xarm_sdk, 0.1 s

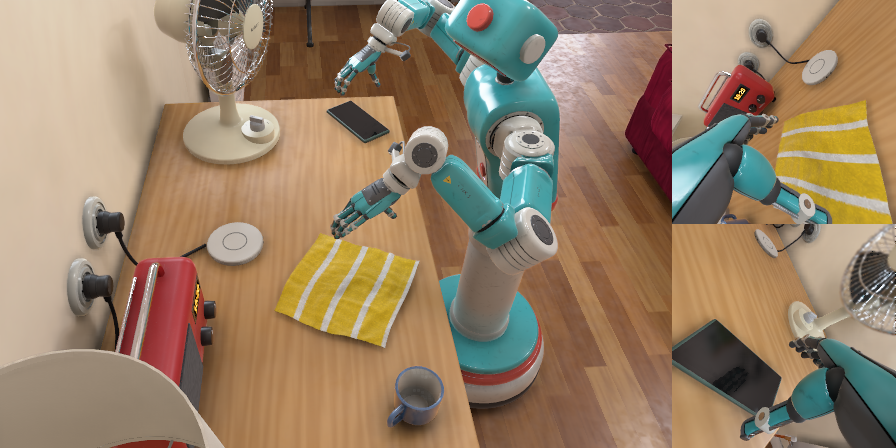R 341 -161 826, 2 5 -100, 91 40 4, 63, tips 10 -12 79, 14 78 76, 3 81 75, -8 81 74, -19 77 61. L 380 290 863, 5 -4 -100, -96 -26 -4, 63, tips 10 19 75, 13 -80 77, 3 -82 75, -8 -82 73, -19 -79 59. Camera 466 927 1507, -5 -70 -71, -100 6 0
right.set_servo_cartesian([340.5, -160.6, 826.5, 177.8, -1.9, 114.0])
right.set_gripper_position(850)
right.move_thumb(10.1, -12.0, 78.6)
right.move_index(13.7, 78.0, 76.5)
right.move_middle(2.5, 81.2, 74.7)
right.move_ring(-8.3, 81.3, 73.6)
right.move_little(-18.6, 77.3, 60.9)
left.set_servo_cartesian([380.3, 290.4, 863.1, -177.8, -2.8, -74.9])
left.set_gripper_position(850)
left.move_thumb(9.8, 19.2, 74.6)
left.move_index(13.3, -79.9, 77.0)
left.move_middle(2.6, -81.8, 75.4)
left.move_ring(-8.2, -81.8, 73.5)
left.move_little(-19.3, -79.0, 59.2)

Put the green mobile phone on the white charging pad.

right.set_servo_cartesian([343.7, -142.5, 803.5, 178.1, -2.6, 119.8])
right.move_thumb(10.5, -3.7, 80.5)
right.move_index(13.7, 72.2, 79.2)
right.move_middle(2.5, 78.4, 76.3)
right.move_ring(-8.3, 80.6, 74.0)
right.move_little(-18.7, 77.2, 61.0)
left.set_servo_cartesian([380.2, 290.3, 863.2, -177.8, -2.9, -74.9])
left.move_thumb(9.9, 19.4, 74.4)
left.move_index(13.8, -81.9, 74.1)
left.move_middle(2.6, -82.5, 75.1)
left.move_little(-19.5, -79.3, 59.7)
